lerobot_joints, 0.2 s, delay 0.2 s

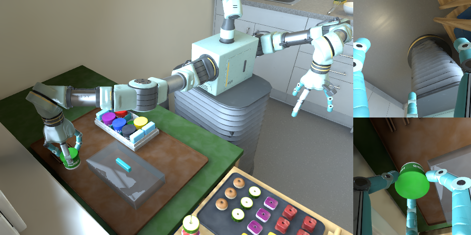R joints 126 62 59 52 34 122 -29, 44 -805 898, -1 0 -100, 68 74 -1, 52, tips 0 -33 145, 29 17 145, -31 17 146. L joints 115 11 -89 89 -106 119 -51, 452 -11 946, 0 0 -100, 0 -100 0, 142, tips 0 82 147, 71 -41 147, -71 -41 147. Torso joints 162. Base. Camera 756 -896 1547, -60 48 -63, 64 77 -2
{"right_j1.pos": 125.6, "right_j2.pos": 61.6, "right_j3.pos": 58.9, "right_j4.pos": 52.5, "right_j5.pos": 33.8, "right_j6.pos": 122.1, "right_j7.pos": -29.2, "right_grip.pos": 37, "right_thumb_x.pos": 0.0, "right_thumb_y.pos": -32.9, "right_thumb_z.pos": 145.1, "right_index_x.pos": 28.9, "right_index_y.pos": 17.2, "right_index_z.pos": 145.0, "right_middle_x.pos": -31.0, "right_middle_y.pos": 16.9, "right_middle_z.pos": 145.7, "left_j1.pos": 114.8, "left_j2.pos": 11.0, "left_j3.pos": -88.7, "left_j4.pos": 88.5, "left_j5.pos": -105.9, "left_j6.pos": 118.7, "left_j7.pos": -51.0, "left_grip.pos": 100, "left_thumb_x.pos": 0.0, "left_thumb_y.pos": 82.0, "left_thumb_z.pos": 146.6, "left_index_x.pos": 71.1, "left_index_y.pos": -41.0, "left_index_z.pos": 146.5, "left_middle_x.pos": -71.1, "left_middle_y.pos": -41.0, "left_middle_z.pos": 146.5, "t1.pos": 162.2, "forward.pos": 0.0, "left.pos": 0.0, "turn_left.pos": 0.0}

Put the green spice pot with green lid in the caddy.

{"right_j1.pos": 124.2, "right_j2.pos": 49.4, "right_j3.pos": 60.3, "right_j4.pos": 87.7, "right_j5.pos": 30.6, "right_j6.pos": 113.6, "right_j7.pos": -45.1, "right_grip.pos": 26, "right_thumb_x.pos": 0.0, "right_thumb_y.pos": -21.7, "right_thumb_z.pos": 142.7, "right_index_x.pos": 13.7, "right_index_y.pos": 7.9, "right_index_z.pos": 140.5, "right_middle_x.pos": -14.8, "right_middle_y.pos": 7.9, "right_middle_z.pos": 140.8, "left_j1.pos": 114.8, "left_j2.pos": 10.9, "left_j3.pos": -88.7, "left_j4.pos": 88.5, "left_j5.pos": -105.9, "left_j6.pos": 118.7, "left_j7.pos": -50.9, "left_grip.pos": 100, "left_thumb_x.pos": 0.0, "left_thumb_y.pos": 82.0, "left_thumb_z.pos": 146.6, "left_index_x.pos": 71.1, "left_index_y.pos": -41.0, "left_index_z.pos": 146.5, "left_middle_x.pos": -71.1, "left_middle_y.pos": -41.0, "left_middle_z.pos": 146.5, "t1.pos": 162.1, "forward.pos": 0.1, "left.pos": 0.0, "turn_left.pos": 0.0}
